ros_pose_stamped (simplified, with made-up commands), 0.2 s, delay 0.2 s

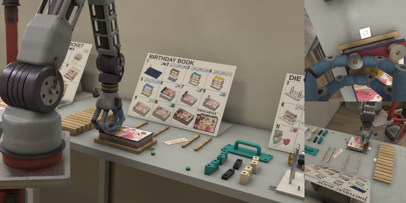R 522 307 45, 1 0 -100, 80 60 1, 17, tips 20 -16 129, 18 17 130, -18 5 129, -18 -5 129. Base. Camera 376 -1099 557, 20 94 -27, 98 -19 6
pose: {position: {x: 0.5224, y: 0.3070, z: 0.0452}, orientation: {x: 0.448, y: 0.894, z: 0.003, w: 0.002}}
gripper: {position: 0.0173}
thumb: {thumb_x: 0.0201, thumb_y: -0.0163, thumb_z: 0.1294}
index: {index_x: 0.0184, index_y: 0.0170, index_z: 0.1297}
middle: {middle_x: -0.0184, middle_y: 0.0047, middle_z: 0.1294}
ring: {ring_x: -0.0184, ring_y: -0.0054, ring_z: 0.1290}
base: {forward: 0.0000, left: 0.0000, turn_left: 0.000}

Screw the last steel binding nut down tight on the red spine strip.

pose: {position: {x: 0.5192, y: 0.3057, z: 0.0464}, orientation: {x: 0.543, y: 0.839, z: 0.004, w: -0.001}}
gripper: {position: 0.0023}
thumb: {thumb_x: 0.0189, thumb_y: 0.0030, thumb_z: 0.1177}
index: {index_x: 0.0184, index_y: -0.0122, index_z: 0.1101}
middle: {middle_x: -0.0184, middle_y: -0.0209, middle_z: 0.1081}
ring: {ring_x: -0.0184, ring_y: 0.0192, ring_z: 0.1086}
